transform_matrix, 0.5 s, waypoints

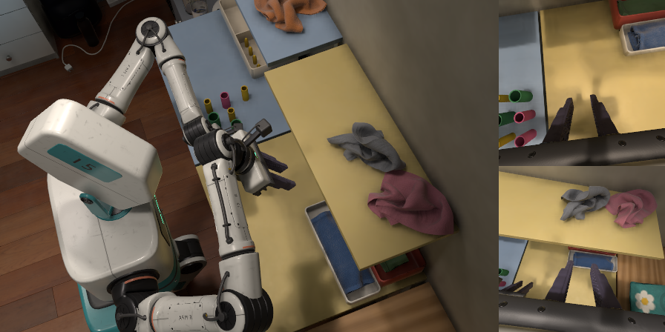R 446 -82 425, 52 -1 -85, 0 -100 1, 36. L 392 141 131, 35 0 -94, 0 -100 0, 36. Base. Camera 267 -600 1515, 9 46 -88, 93 -35 -9
right matrix: 0.851 0.001 0.525 0.446 0.005 -1.000 -0.005 -0.082 0.525 0.007 -0.851 0.425; gripper: 0.036
left matrix: 0.938 0.002 0.348 0.392 0.003 -1.000 -0.004 0.141 0.348 0.005 -0.938 0.131; gripper: 0.036
base: 0.000 0.000 0.000

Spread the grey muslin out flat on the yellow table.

right matrix: 0.766 0.001 0.643 0.508 0.000 -1.000 0.002 -0.082 0.643 -0.001 -0.766 0.492
left matrix: 0.938 0.002 0.347 0.392 0.003 -1.000 -0.004 0.141 0.347 0.005 -0.938 0.131
